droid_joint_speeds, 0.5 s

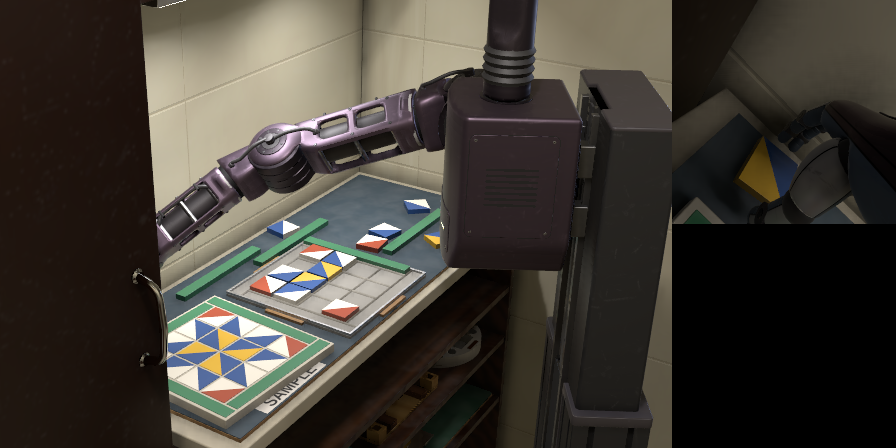R joints 74 11 -119 38 60 -42 83, 672 -149 31, 1 -1 -100, 90 -43 2, 61, tips 12 2 105, 20 76 105, 5 76 105, -8 34 55, -18 33 50. Torso joints 750. Base. Camera 210 1285 933, 4 -90 -43, -100 -5 1

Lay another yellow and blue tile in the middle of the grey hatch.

[-0.04, -0.03, 0.01, -0.07, 0.01, 0.03, -0.03, 0.62, 0.001, 0.028, -0.001, 0.000, -0.019, 0.000, 0.000, -0.018, -0.001, 0.000, 0.000, -0.002, 0.000, 0.001, -0.003, 0.000, 0.000, 0.000, 0.000]
